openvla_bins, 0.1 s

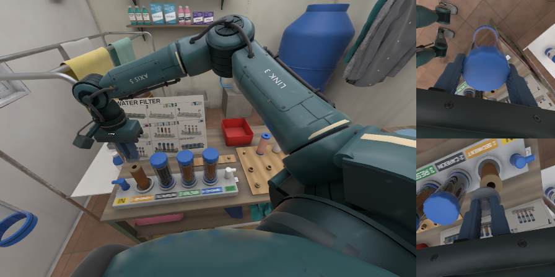R -248 50 446, -1 74 68, -100 -1 0, 14. L -390 77 188, 0 75 67, -61 -53 59, 57. Base. Head -35 42. Camera 560, 0 -74 -67

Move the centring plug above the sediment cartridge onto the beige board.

144 122 128 127 128 128 0 128 128 128 128 128 128 110 128 128 128 128 128
